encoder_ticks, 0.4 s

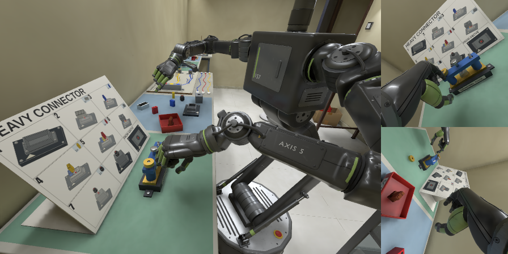R joints 78 82 -81 124 80 -32 -34, 471 -255 175, 58 -5 -81, 32 93 17, 33, tips 15 13 124, 15 80 126, 6 43 74, -10 40 66, -22 39 60. L joints 48 60 -63 121 27 -46 51, 503 173 90, 33 -14 -93, -86 36 -36, 27, tips 15 -17 124, 16 -75 125, 7 -43 75, -10 -40 66, -22 -39 59. Torso joints 387. Base. Camera 553 530 427, -26 -82 -51, -96 28 2
2935,2977,1123,3462,2955,1688,1666,33,15,13,124,15,80,126,6,43,74,-10,40,66,-22,39,60,2599,2730,1329,3430,2353,1522,2624,27,15,-17,124,16,-75,125,7,-43,75,-10,-40,66,-22,-39,59,387,0,0,2048

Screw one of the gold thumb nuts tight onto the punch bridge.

2935,2977,1123,3462,2954,1688,1667,33,15,13,124,15,80,126,6,43,74,-10,40,66,-22,40,59,2643,2684,1320,3324,2417,1558,2553,27,14,-16,124,16,-75,126,7,-43,75,-10,-40,65,-22,-39,59,387,0,0,2048
